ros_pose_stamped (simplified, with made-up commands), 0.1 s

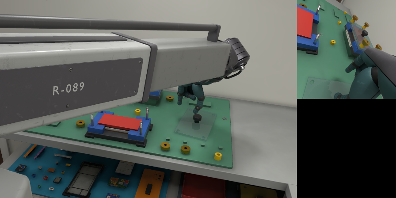R 642 -434 81, 0 0 -100, 77 64 0, 28, tips 15 17 122, 15 83 123, 6 37 87, -8 32 78, -18 32 70. Base. Camera -166 -246 536, 88 -7 -47, -5 -100 5
pose: {position: {x: 0.6424, y: -0.4344, z: 0.0811}, orientation: {x: -0.425, y: -0.905, z: 0.000, w: 0.000}}
gripper: {position: 0.0279}
thumb: {thumb_x: 0.0149, thumb_y: 0.0167, thumb_z: 0.1222}
index: {index_x: 0.0153, index_y: 0.0825, index_z: 0.1231}
middle: {middle_x: 0.0061, middle_y: 0.0366, middle_z: 0.0867}
ring: {ring_x: -0.0084, ring_y: 0.0317, ring_z: 0.0782}
little: {little_x: -0.0181, little_y: 0.0321, little_z: 0.0703}
base: {forward: 0.0000, left: 0.0000, turn_left: 0.000}

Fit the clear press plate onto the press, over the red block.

pose: {position: {x: 0.6477, y: -0.4634, z: 0.0789}, orientation: {x: -0.361, y: -0.932, z: -0.001, w: 0.000}}
gripper: {position: 0.0232}
thumb: {thumb_x: 0.0149, thumb_y: 0.0177, thumb_z: 0.1222}
index: {index_x: 0.0153, index_y: 0.0815, index_z: 0.1231}
middle: {middle_x: 0.0061, middle_y: 0.0356, middle_z: 0.0867}
ring: {ring_x: -0.0084, ring_y: 0.0307, ring_z: 0.0782}
little: {little_x: -0.0181, little_y: 0.0321, little_z: 0.0714}
base: {forward: 0.0000, left: -0.0001, turn_left: 0.000}
